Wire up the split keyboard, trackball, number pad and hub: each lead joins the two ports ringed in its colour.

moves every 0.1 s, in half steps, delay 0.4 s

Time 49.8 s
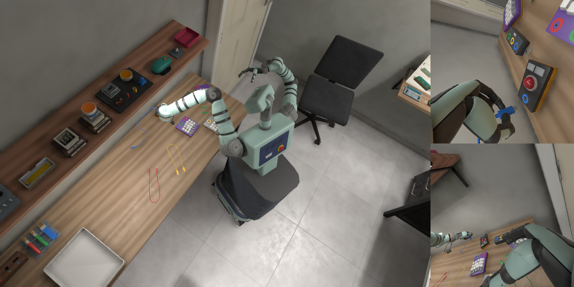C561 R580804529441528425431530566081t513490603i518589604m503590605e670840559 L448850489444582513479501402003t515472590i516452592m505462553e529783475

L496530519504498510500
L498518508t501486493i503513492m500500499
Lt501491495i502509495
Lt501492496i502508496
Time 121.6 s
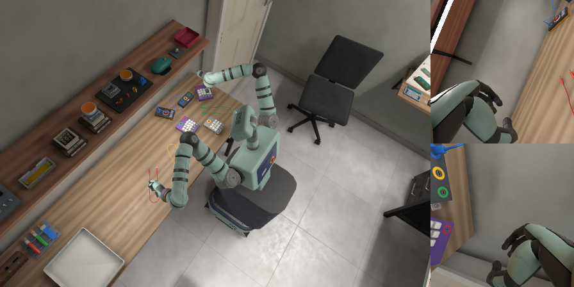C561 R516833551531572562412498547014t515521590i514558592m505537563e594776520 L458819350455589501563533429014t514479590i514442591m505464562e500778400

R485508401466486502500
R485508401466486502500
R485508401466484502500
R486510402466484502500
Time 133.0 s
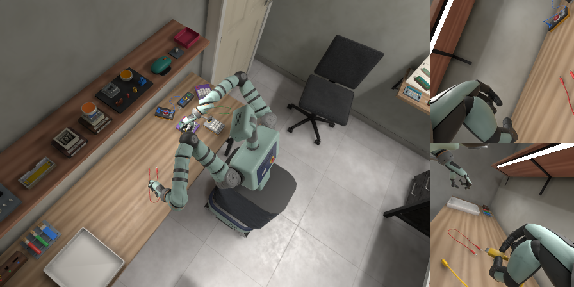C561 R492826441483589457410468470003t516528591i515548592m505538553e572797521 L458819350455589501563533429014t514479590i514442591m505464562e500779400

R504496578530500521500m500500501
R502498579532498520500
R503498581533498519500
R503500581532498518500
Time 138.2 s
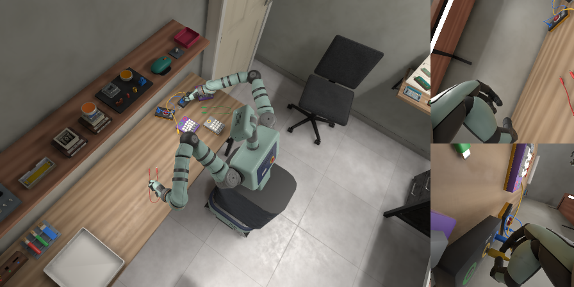C561 R486867533426553542450499413003t514528591i515549592m505538552e596811539 L458819350455589501563533429014t514479590i514442591m505464562e500779400

R503510505t503518490i504483488
R504512502t503519489i504481486
R505514504
R503516505
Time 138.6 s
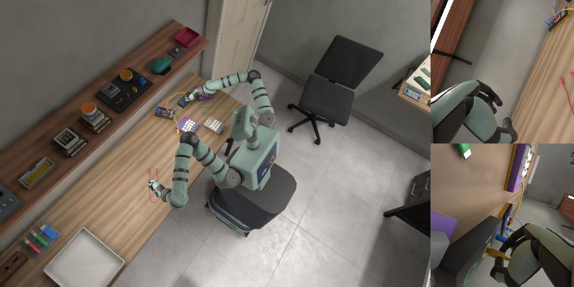C561 R486867533426553542450499413002t514529590i515549592m505538553e596812539 L458819350455589501563533429014t514479590i514442591m505464562e500779400

R503518505
R506518506
hold
R505510504t507517490
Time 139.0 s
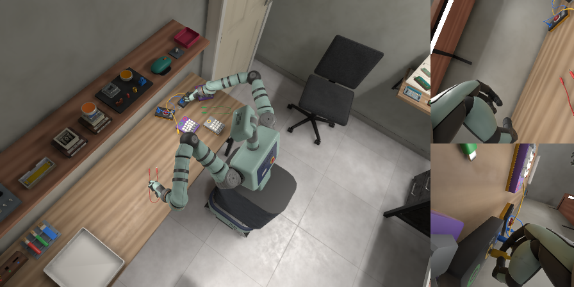C561 R486868533426552542450499413001t512530589i515549593m505538553e596813539 L458819349455589501563533429014t514479590i514442591m505464562e500779400

hold
hold
hold
R502508503
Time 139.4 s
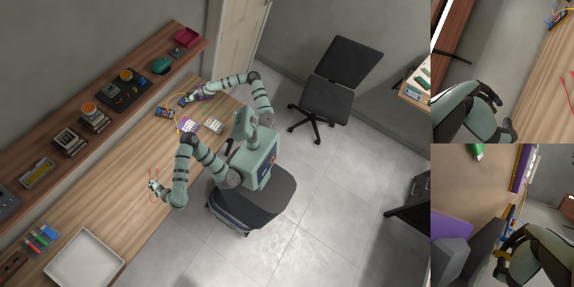C561 R486870533426552542450499413001t511530589i515549593m505538553e596815540 L458819350455589501563533429014t514479590i514442591m505464562e500779400

R500506504
hold
R500504504
hold
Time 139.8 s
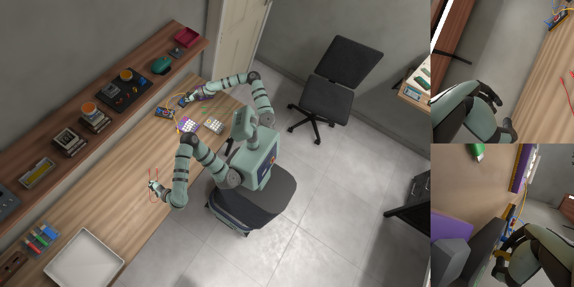C561 R486870533426552542450499413001t513530589i515549593m505538553e596815540 L458819350455589501563533429014t514479590i514442591m505464562e500779400

hold
R503498501t503513493i503484489
R503494501t501505498i501494497
R502494499t499500500i500501500
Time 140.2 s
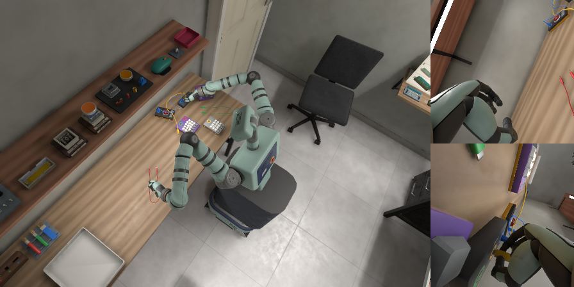C561 R486870534426553542450499413001t514530589i515549592m505538553e596815539 L458819350455589501563533429014t514479590i514442591m505464562e500779400

R502494499t499499500
Rt500498500i500502500
R502494499t500497500i500502500
R501486497t500495500i499505499m500500501
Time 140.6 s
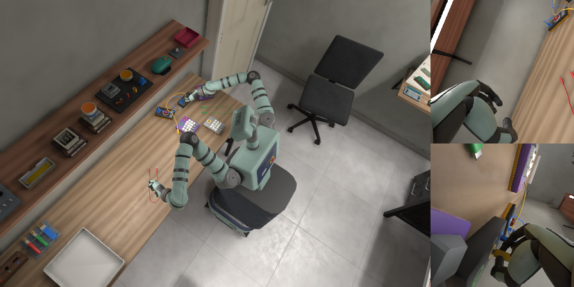C561 R486869534426553542450499413002t514529590i515549592m505538553e596814539 L458819350455589501563533429014t514479590i514442591m505464562e500779400

R501478497m500499505
R498476497t501498500m500498506
R498478497t501502501i500496500m500499508
R499486498t501504501
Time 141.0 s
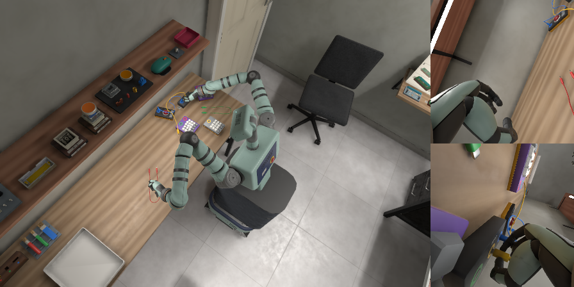C561 R486868534426553542450499413006t514527590i515552593m505538553e596813539 L458819350455589501563533429014t514479590i514442591m505464562e500779400

Ri501495500
Rt501503500i501494500
Rt500502500i501494500
Ri500494500
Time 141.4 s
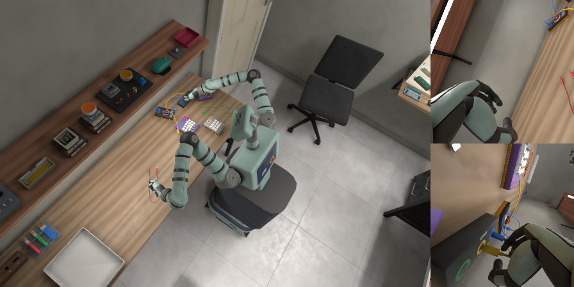C561 R485864533426553542450499413008t514525590i515554592m505536560e595810538 L458819350455589501563533429014t514479590i514442591m505464562e500779400

Rt500502500i501494499
R502502499t500503500i501495499
R501506502t500499499i501495498
R502510503t500499499i500495498
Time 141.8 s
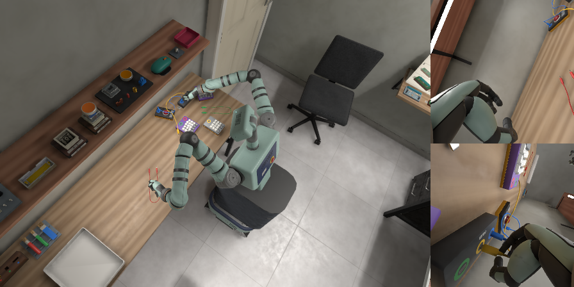C561 R485864533426553542450499413001t515528591i516547592m505536562e595809538 L458819350455589501563533429014t514479590i514442591m505464562e500779400

R502516503
R500520504t501505499i501498499
R501522506t501506498i501497498m500500499
Rt501506498i501497498m500500498
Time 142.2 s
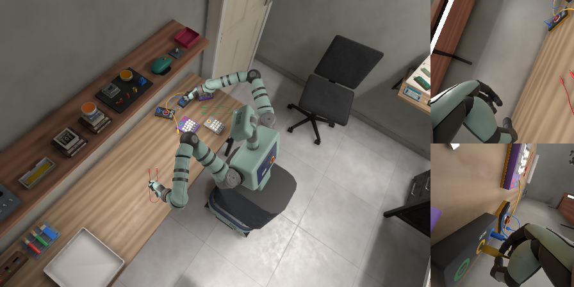C561 R485864533426552542450499413000t514528591i516543592m505536562e595810538 L458819350455589501563533429014t514479590i514442591m505464562e500779400

Rt501506498i500496498m500500497
Ri500495498
Rt501505498i501495498m500500498
Rm500500498
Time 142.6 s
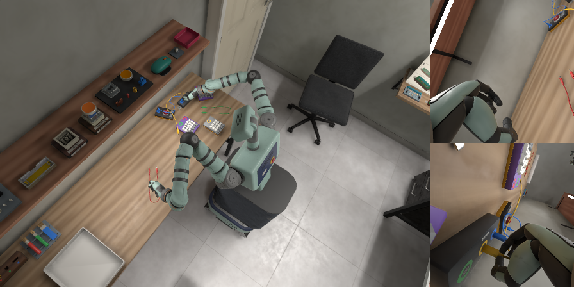C561 R485865533426552542450499413000t514530590i516542590m506536561e595811538 L458819349455589501563533429014t514479590i514442591m505464562e500779400

R503506501t501502499i500499499m500500499
R503498501t501496500i499507501m500500502
R502494499t500492502i498513502m500500504
Rt500491503i498514502
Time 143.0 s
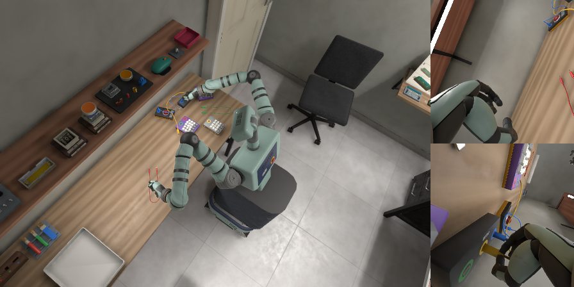C561 R485865533426552542450499413000t514531590i516542590m506536559e595811538 L458819350455589501563533429014t514479590i514442591m505464562e500779401

R503492498t500493501i498511501
R505490497t500497500i499504500m499500502
R510488494t500500499
R517486489t500498500i500501500
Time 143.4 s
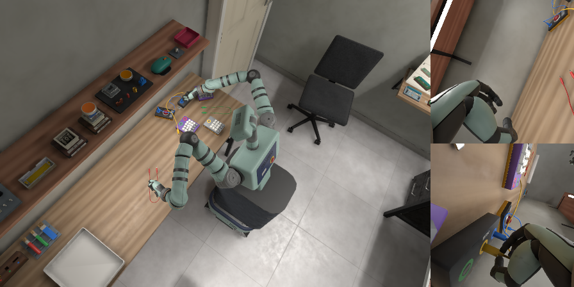C561 R485865534426553542450499413004t514527590i515550591m506536560e595810538 L458819350455589501563532429014t514479590i514442591m505464562e500779401

R527480483
R537472479t500498500
R538462478
R537458479
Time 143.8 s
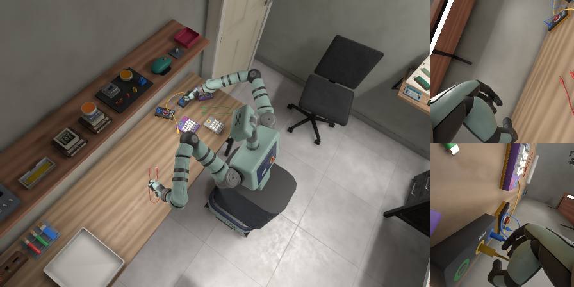C561 R486863533426553542450499413011t514523591i514557592m505536563e596809538 L458819350455589501563533429014t514479590i514442591m505464562e500778400

R525460484
R514464492
R505478497
hold
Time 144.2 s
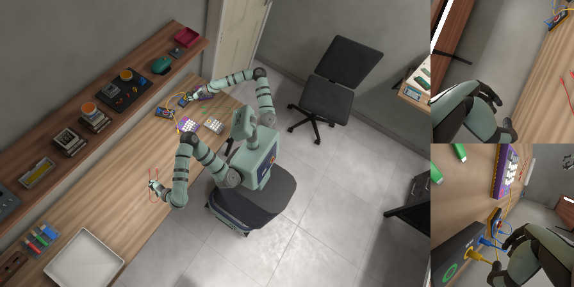C561 R494857529426552542450499414014t514521591i514558592m505536563e603804538 L458819350455589501563533429014t514479590i514442591m505464562e500778400

hold
hold
R494490483496506498500
R486484462490512495500
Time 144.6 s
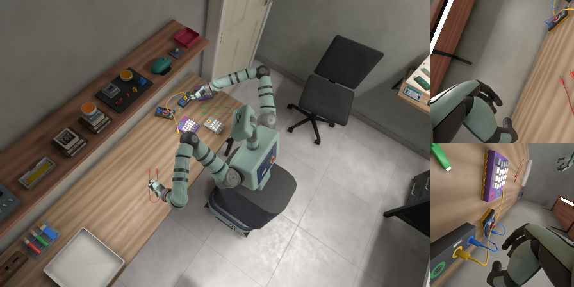C561 R496851527426553542450499413014t514521591i514558592m505536563e607798536 L458819350455589501563533429014t514479590i514442591m505464562e500779400

R479482447483520492500
R473482439479524489500
R473482439478526490500
R474486440478526490500
R477490444478526490500
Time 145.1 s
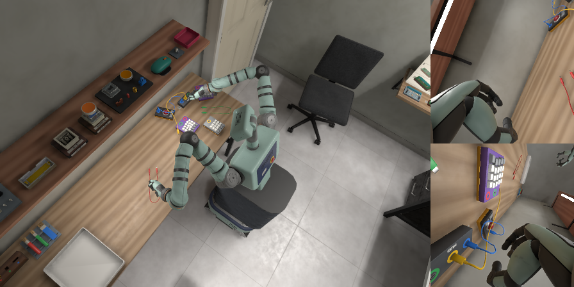C561 R495850523429556543446497416014t514521591i514558592m505536563e604796535 L458819350455589501563533429014t514479590i514442591m505464562e500779400

R478494446478526490500
R478496450476526489500
R478498450476524489500
R479504452479524489500
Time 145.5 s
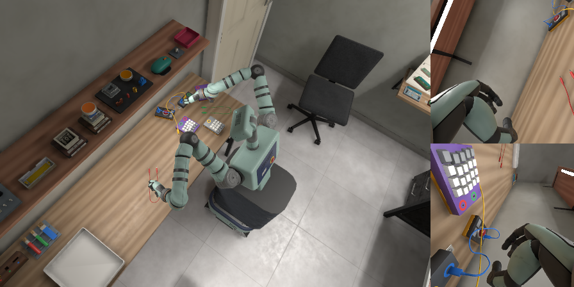C561 R489847511443568545430489429014t514521591i514558592m505536563e594791530 L458819350455589501563533429014t514479590i514442591m505464562e500779400

R480508453479526489500
R481514455478526490500
R481522458478526490500
R482534460478524490500
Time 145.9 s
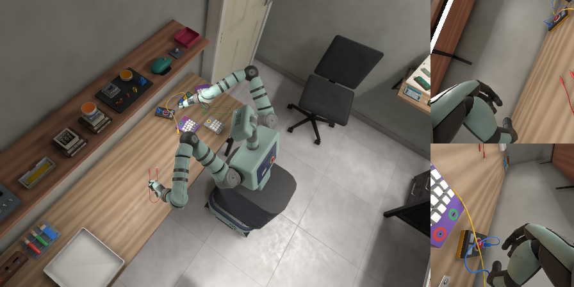C561 R484847499458581542417484447014t514521591i514558592m505536563e583788524 L458819350455589501563533429014t514479590i514442591m505464562e500779400

R484542463480522491500
R490540476488514496500
R496532486494506499500
R501516494
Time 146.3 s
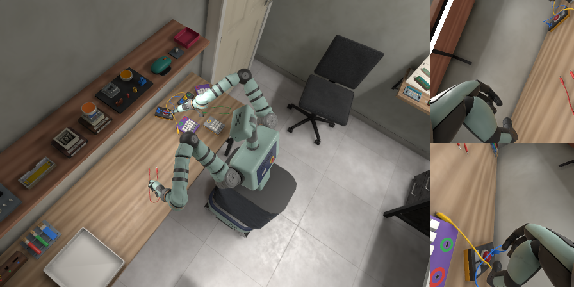C561 R480852489473590535407485468014t514521591i514558592m505536563e573789517 L458819350455589501563533429014t514479590i514442591m505464562e500779400

R504502500
hold
R503498501
hold
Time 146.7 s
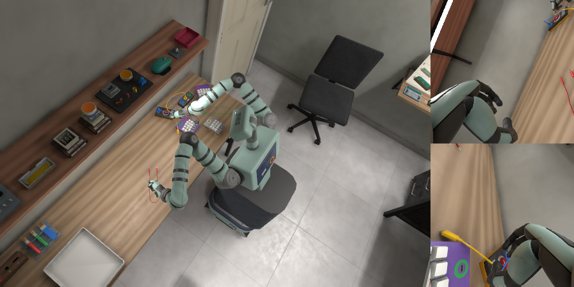C561 R477861483481594528403486480014t514521591i514558592m505536563e566794513 L458819350455589501563533429014t514479590i514442591m505464562e500779400

hold
hold
R504496502
hold
hold
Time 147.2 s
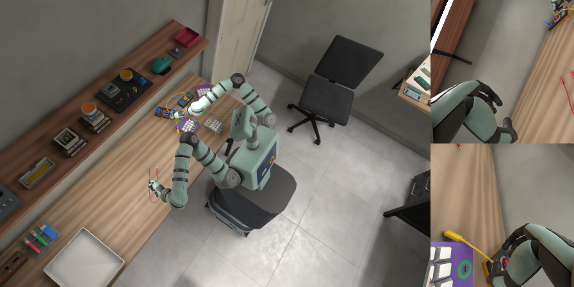C561 R477862483481594528403486480014t514521591i514558592m505536563e565794513 L458819350455589501563533429014t514479590i514442591m505464562e500779400

R503498501
hold
R501504502
R496514505
R493524504
R493530504
R496530505
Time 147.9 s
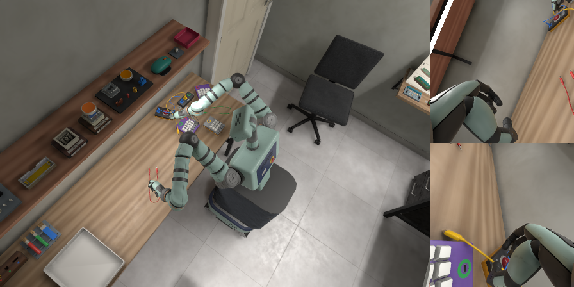C561 R477862483481594528403486480014t514521591i514558592m505536563e565794513 L458819350455589501563533429014t514479590i514442591m505464562e500779400

R499524503
R501514502
R502504499
hold
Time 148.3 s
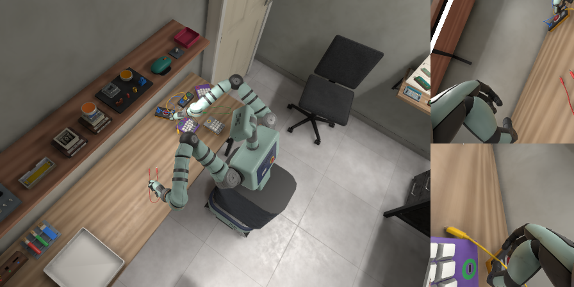C561 R475867484481594528403486480014t514521591i514558592m505536563e563798514 L458819350455589501563533429014t514479590i514442591m505464562e500779400

hold
Rt500505500i500495500
hold
Ri501495500
